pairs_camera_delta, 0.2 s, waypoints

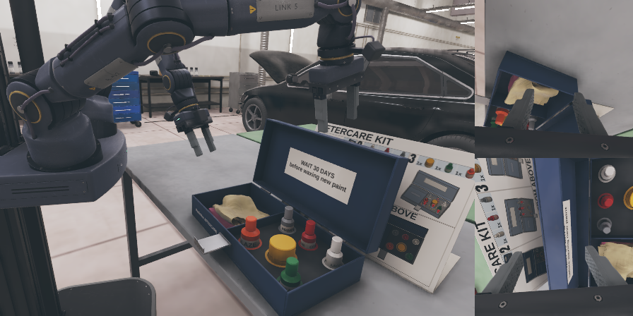R 218 -83 609, 18 88 44, -84 37 -40, 80. L -96 -25 846, 37 93 1, 58 -24 78, 50. Base. Camera 403, 4 -95 -32

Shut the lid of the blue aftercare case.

R: position x=+1 y=+6 z=+3 | L: position x=+0 y=+0 z=+0 | base forward=+0 left=+0 turn_left=+0.0
